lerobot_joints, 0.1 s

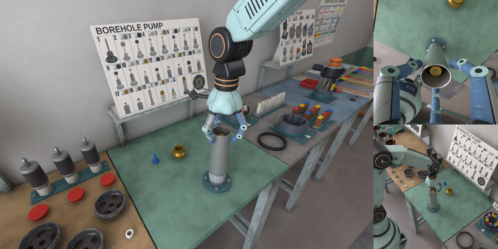R joints 3 6 118 0 47 85, 383 -18 1012, 0 0 -100, 5 -100 0, 61, tips 0 -39 146, 34 20 147, -34 19 147. Torso joints 269. Base. Camera 75 308 1336, 70 -46 -55, -57 -82 -3
{"j1.pos": 2.6, "j2.pos": 6.0, "j3.pos": 118.1, "j4.pos": 0.2, "j5.pos": 47.4, "j6.pos": 84.6, "grip.pos": 43, "thumb_x.pos": 0.0, "thumb_y.pos": -38.6, "thumb_z.pos": 146.5, "index_x.pos": 33.7, "index_y.pos": 19.6, "index_z.pos": 146.6, "middle_x.pos": -33.6, "middle_y.pos": 19.1, "middle_z.pos": 146.7, "t1.pos": 269.3, "forward.pos": 0.0, "left.pos": 0.0, "turn_left.pos": 0.0}

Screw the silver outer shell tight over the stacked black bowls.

{"j1.pos": 2.4, "j2.pos": 6.1, "j3.pos": 118.0, "j4.pos": -0.3, "j5.pos": 47.6, "j6.pos": 59.1, "grip.pos": 43, "thumb_x.pos": 0.0, "thumb_y.pos": -38.6, "thumb_z.pos": 146.4, "index_x.pos": 33.4, "index_y.pos": 19.9, "index_z.pos": 146.5, "middle_x.pos": -33.7, "middle_y.pos": 19.2, "middle_z.pos": 146.7, "t1.pos": 269.3, "forward.pos": -0.1, "left.pos": 0.0, "turn_left.pos": 0.0}
